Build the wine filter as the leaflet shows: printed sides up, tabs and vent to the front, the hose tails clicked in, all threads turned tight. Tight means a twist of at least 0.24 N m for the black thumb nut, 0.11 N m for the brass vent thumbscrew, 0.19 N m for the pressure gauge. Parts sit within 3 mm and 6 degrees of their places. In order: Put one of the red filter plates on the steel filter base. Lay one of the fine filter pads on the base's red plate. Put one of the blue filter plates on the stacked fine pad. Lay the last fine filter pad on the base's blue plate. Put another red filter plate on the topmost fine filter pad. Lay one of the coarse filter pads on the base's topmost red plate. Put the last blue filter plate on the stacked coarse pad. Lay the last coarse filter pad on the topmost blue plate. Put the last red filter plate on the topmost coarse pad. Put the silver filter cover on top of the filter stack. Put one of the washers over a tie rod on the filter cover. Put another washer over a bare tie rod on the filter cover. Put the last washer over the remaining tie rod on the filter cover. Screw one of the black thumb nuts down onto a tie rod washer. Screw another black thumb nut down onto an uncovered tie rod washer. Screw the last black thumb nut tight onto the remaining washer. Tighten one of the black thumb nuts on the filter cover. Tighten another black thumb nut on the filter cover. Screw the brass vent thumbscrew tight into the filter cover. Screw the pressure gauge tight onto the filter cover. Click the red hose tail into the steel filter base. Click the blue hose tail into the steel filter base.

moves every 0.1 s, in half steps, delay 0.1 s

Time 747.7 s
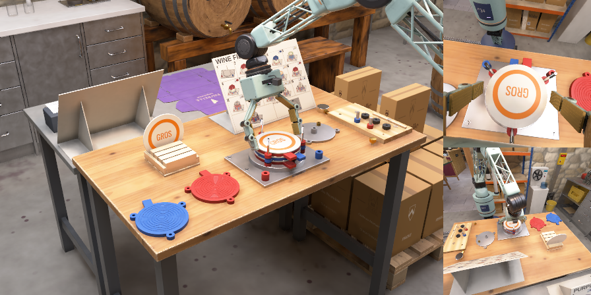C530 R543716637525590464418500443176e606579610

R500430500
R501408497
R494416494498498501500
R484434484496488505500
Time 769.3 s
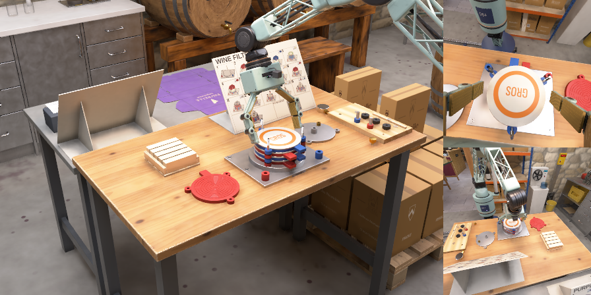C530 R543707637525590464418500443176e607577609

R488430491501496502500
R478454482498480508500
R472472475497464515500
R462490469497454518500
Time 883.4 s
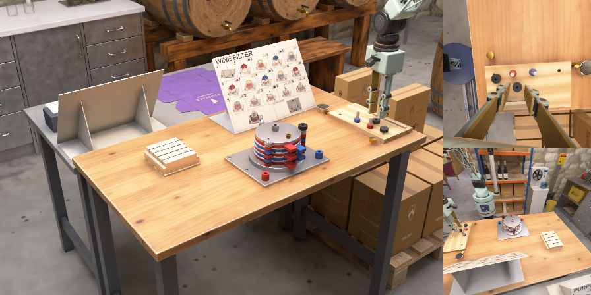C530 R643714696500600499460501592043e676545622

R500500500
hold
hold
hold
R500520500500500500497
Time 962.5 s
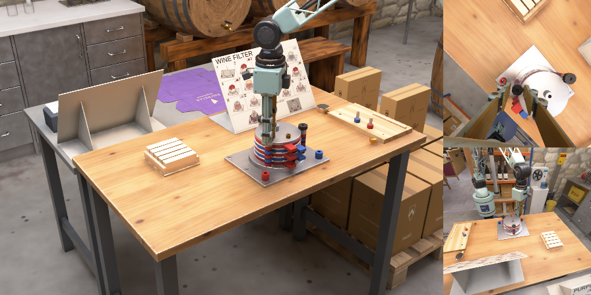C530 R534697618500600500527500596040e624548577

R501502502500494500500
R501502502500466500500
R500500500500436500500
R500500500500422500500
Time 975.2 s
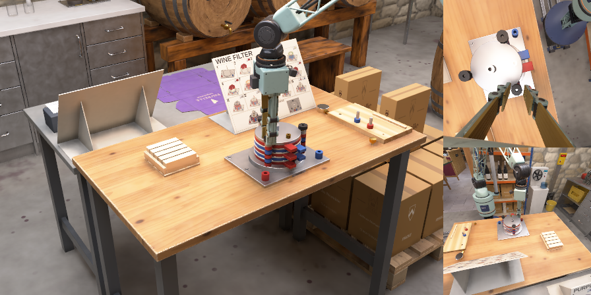C530 R534698618500600500536500407039e624548577

R500500500500422500500
R500500500500422500500
R500500500500422500500
R500500500500422500500
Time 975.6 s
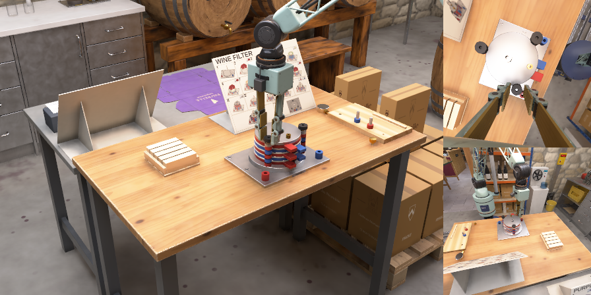C530 R534698618500600500579500438039e624548577

R500500500500422500500
R500500500500422500500
R500500500500422500500
R500500500500422500500
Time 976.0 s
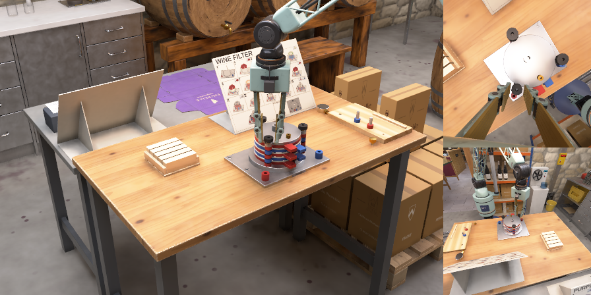C530 R534698618500600500600500494039e624548577

R500500500500422500500
R500500500500422500500
R500500500500422500500
R500500500500432500500
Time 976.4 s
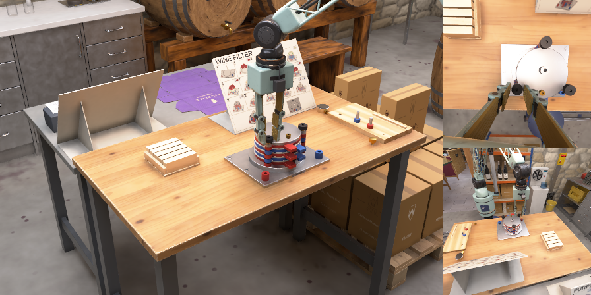C530 R534698618500600500585500553039e624548577

R500502500500444500500
R500502500500464500500
R500502500500486500500
R500500500
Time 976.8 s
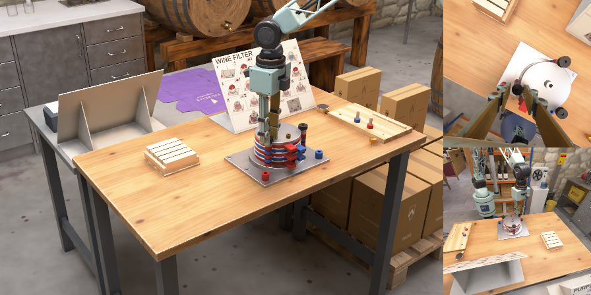C530 R534698618500600500555500584039e624548577

R500500500500502500481
hold
hold
hold
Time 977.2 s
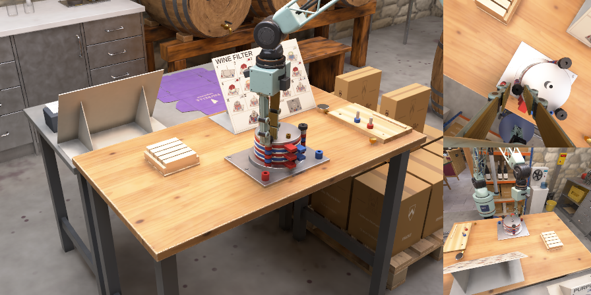C530 R534698618500600500554500584034e624548577

hold
hold
hold
hold
R500500500500534500500
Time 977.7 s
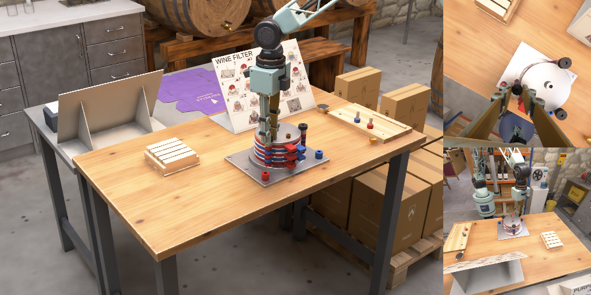C530 R534698618500600500554500584029e624548578

R500500500500568500500
R500500500500580500500
R500500500500578500500
R500500500500578500500
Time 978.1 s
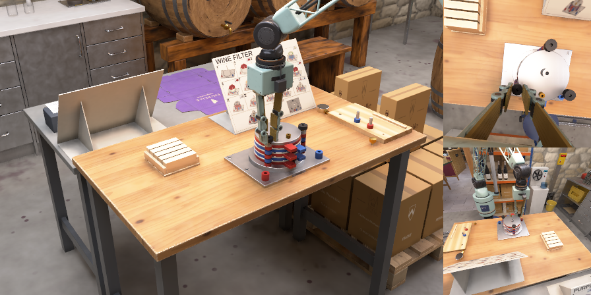C530 R534698618500600500588500548029e624548578

R500500500500580500500
R500500500500580500500
R500500500500580500500
R501498502500578500500
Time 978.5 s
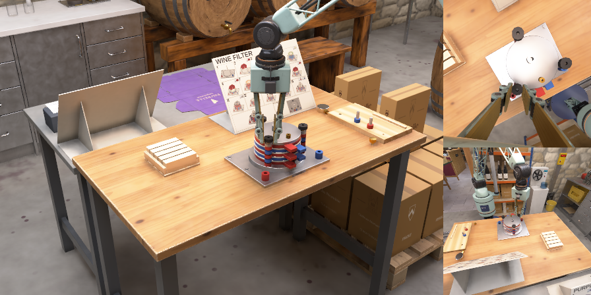C530 R533698618500600500599500488029e623548578

R503498501500578500500
R503498501500580500500
R503498501500580500500
R503498501500578500500
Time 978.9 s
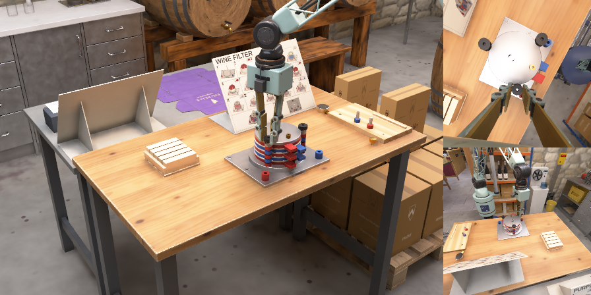C530 R533698618500600500568500427029e623548578

R503498501500580500500
R504498500500580500500
R504498500500580500500
R503498498499580498500
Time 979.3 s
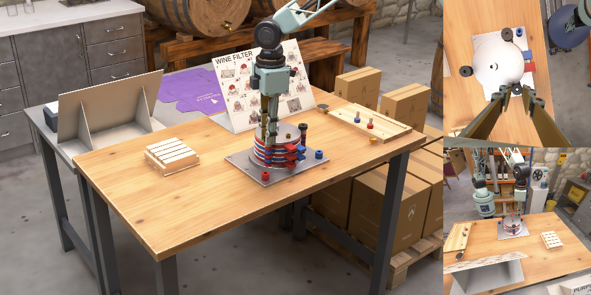C530 R533698618499600500521500402029e624548578

R503498498499580498500
R503498498499580498500
R503498498499580498500
R503498498499580498500
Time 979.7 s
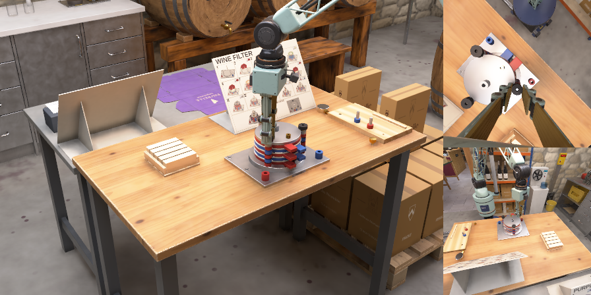C530 R533698618499600500454500411029e624548578

R503498498499580498500
R503498498499580498500
R502498496499582498500
R502498496500582500500
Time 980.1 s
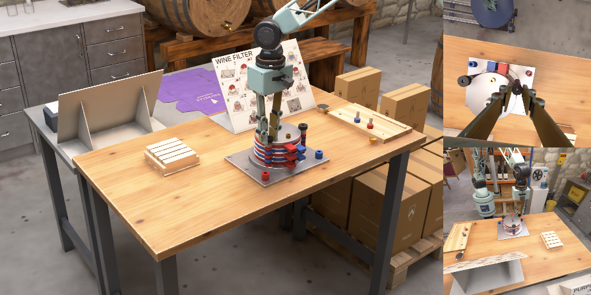C530 R533698618500600500415500448029e624548578

R502498496500580500500
R502498496497580499500
R502498496497580499500
R502498496498582501500
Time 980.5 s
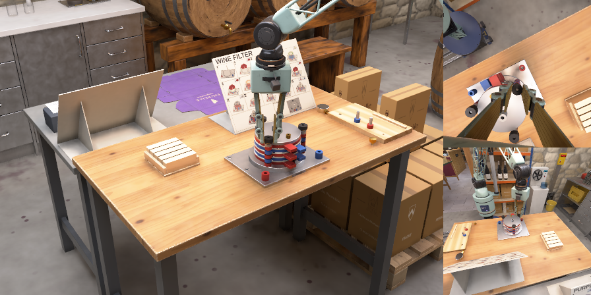C530 R534698618500600500400500507029e624548578

R501498497500580500500
R500498496500566500500
R500498496498550501500
R501498497498528501500
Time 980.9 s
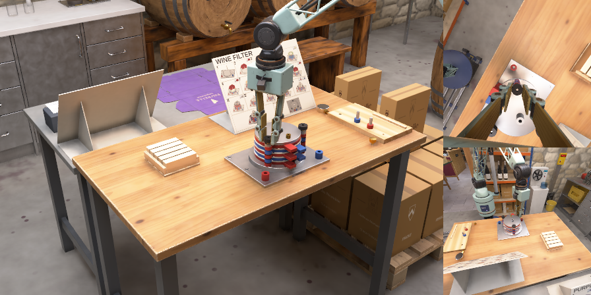C530 R534698618500600501418499557030e623548577

hold
hold
R501496497
R501496497500502500510
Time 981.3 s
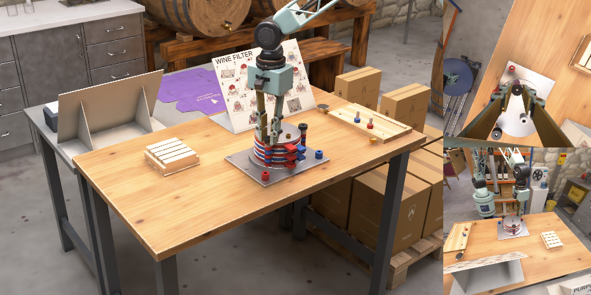C530 R534698618500600500422500563030e624548577

hold
hold
hold
hold
